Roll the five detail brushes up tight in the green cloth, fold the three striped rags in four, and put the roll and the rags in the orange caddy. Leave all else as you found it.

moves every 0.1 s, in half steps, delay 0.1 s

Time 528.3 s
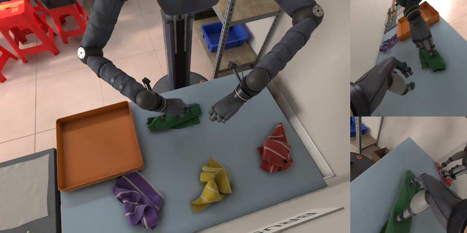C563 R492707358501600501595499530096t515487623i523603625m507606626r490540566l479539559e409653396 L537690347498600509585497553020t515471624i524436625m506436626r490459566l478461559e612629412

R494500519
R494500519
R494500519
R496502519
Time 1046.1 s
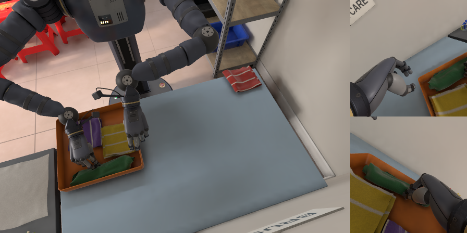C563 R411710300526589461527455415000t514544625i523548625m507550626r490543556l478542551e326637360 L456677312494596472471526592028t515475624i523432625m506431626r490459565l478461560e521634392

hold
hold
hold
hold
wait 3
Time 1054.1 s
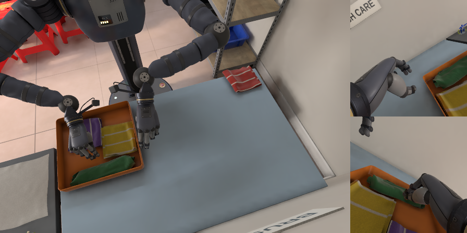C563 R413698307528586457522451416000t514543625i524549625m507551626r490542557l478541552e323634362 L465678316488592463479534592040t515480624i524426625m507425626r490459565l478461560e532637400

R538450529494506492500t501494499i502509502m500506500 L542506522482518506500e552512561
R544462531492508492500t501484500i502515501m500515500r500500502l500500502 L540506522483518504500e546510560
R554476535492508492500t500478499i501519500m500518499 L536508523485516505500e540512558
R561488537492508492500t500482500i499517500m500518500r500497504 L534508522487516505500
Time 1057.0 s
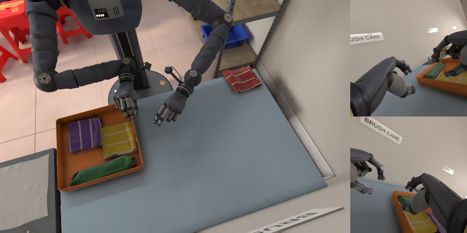C563 R447685347522564427480429432040t515519624i524574626m506574626r490540566l479539560e369661371 L474685339446566448520571568040t515480624i524426625m506425626r490459565l478461560e545662449

L500498502500500500500 B442504430
B442504429
B444504433
B450503440
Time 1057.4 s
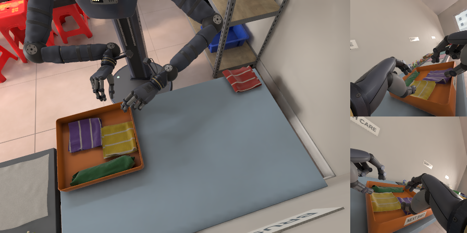C563 R417685369506564423466429438040t515519624i524574626m506574626r490540566l479539560e345661408 L441685356436566461534571562040t515480624i524426625m506425626r490459565l478461560e535662447

B458502449
B467502461
R503502497500500500500 L503504497 B478501474
L503502497 B491501490
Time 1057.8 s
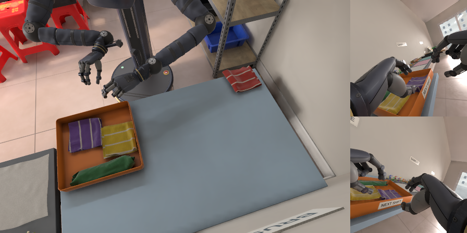C563 R399685387495564423458429444040t515519624i524574626m506574626r490540566l479539560e333661439 L421685371431565470543571556040t515480624i524426625m506425626r490459565l478461560e527662447

R503502495 L505502497 B500500503
L503504495 B504501512
B506501522
L501498502 B508501531
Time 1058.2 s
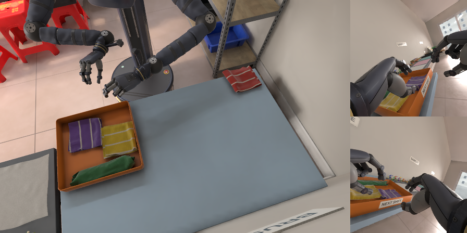C563 R402685386497564423459429443040t515519624i524574626m506574626r490540566l479539560e334661441 L425685370431566469542571557040t515480624i524426625m506425626r490459565l478461560e527662449

R501498502 B510501539
B511501548
R502502499 B513501555
L502500499500498500500 B515501562
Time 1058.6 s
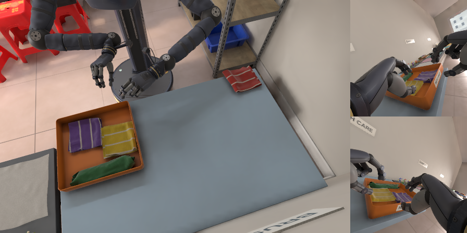C563 R419685382507564423466429438040t515519624i524574626m506574626r490540566l479539560e343661427 L444685369436566460534571562040t515480624i524426625m506425626r490459565l478461560e534662459

B517501568
L502500500 B517502573
R502500500 B518502576
B519502577
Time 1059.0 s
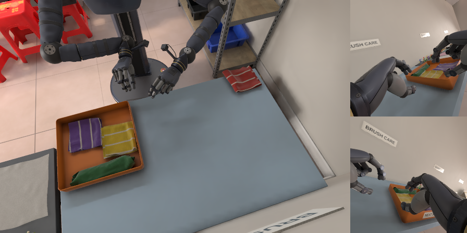C563 R448685378523564427481429432040t515519624i524574626m506574626r490540566l479539560e363661407 L475685371446566447519571568040t515480624i524426625m506425626r490459565l478461560e543662478

B519502578
B519502579
B519502578
B518502575
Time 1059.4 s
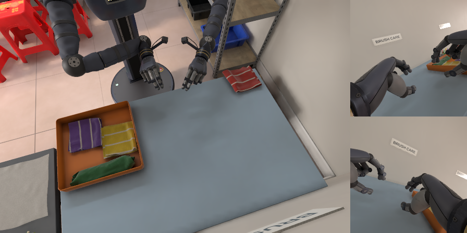C563 R480685381540564434497429429040t515519624i524574626m506574626r490540566l479539560e391661389 L508685381461566436502571571040t515480624i524426625m506425626r490459565l478461560e549662502

B517502572
B516502568
B514502562
B512502555
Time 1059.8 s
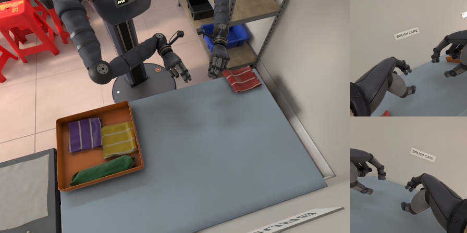C563 R508685391553564445513429431040t515519624i524574626m506574626r490540566l479539560e420661379 L535685396475566429487571569040t515480624i524426625m506425626r490459565l478461560e548662524

R498498500 B511502548
B509501540
R499500498 L499500498 B507501530
B505501522
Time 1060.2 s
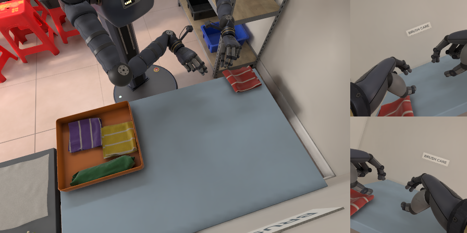C563 R523685400560564452522429433040t515519624i524574626m506574626r490540566l479539560e440661376 L550685409485566426478571567040t515480624i524426625m506425626r490459565l478461560e546662538

B503501514
R496500499 L497500497500502500500
hold
L498498500
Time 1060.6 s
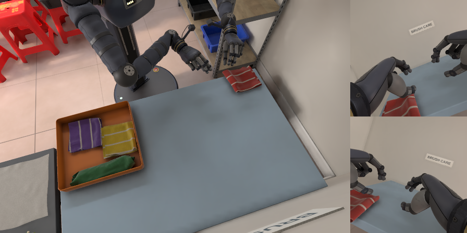C563 R526685402562564454524429434040t515519624i524574626m506574626r490540566l479539560e445661375 L553685411487565426476571567040t515480624i524426625m506425626r490459565l478461560e545662541

hold
hold
hold
hold
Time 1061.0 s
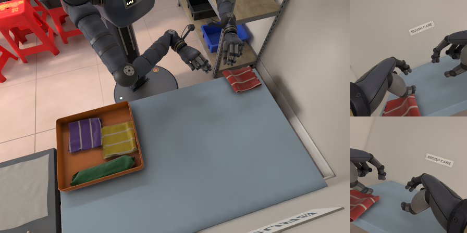C563 R526685402562564454524429434040t515519624i524574626m506574626r490540566l479539560e445661376 L553685412487566426476571566040t515480624i524426625m506425626r490459565l478461560e545662541

hold
R503500505498500500500t500493500i500507500m500507500 L503500505498500500500t500507500i500493500m500493500 B500500500
R510502510497498497500t500491500i500509500m500509500e501516513 L508502510497500497500t500514500i500486500m500486500
R516502518495496495500e499528520 L517504516495498497500
R523502524492496492500e503532530 L526504522491498496500
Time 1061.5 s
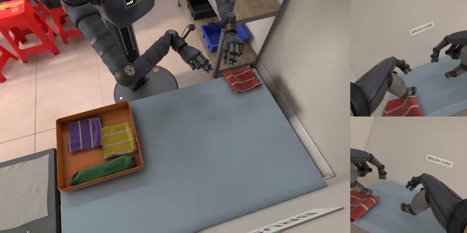C563 R528685403563563454524428435050t515514624i524579626m506579626r490540566l479539560e445663377 L554685413488565425477572566052t515486625i524419625m507419626r490459565l478461560e543663543

R534504532488496491500e507538541 L532506532487498493500
R540506540486494489500e507544549 L540510540486496491500
R543506545486492489500e508544553 L543510543484496490500
R543506545484492488500e515530551 L545510543484496490500
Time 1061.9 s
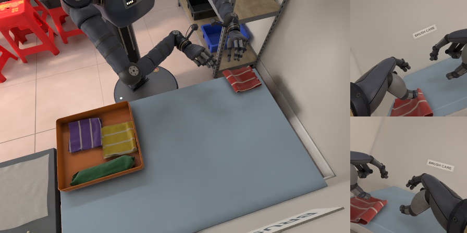C563 R535686410568555451521422442057t515510624i524583626m506583626r490540566l479539560e447671385 L561686419492559419479578559068t515494624i524412625m507411626r490459565l478461560e535672546

R543506543485492486500 L545510543484496490500
R543506543485492486500e526512547 L543510543484496490500
R542504542486494489500e517518549 L542510540486496491500
R536504539488494491500e511522550 L539508538485498493500
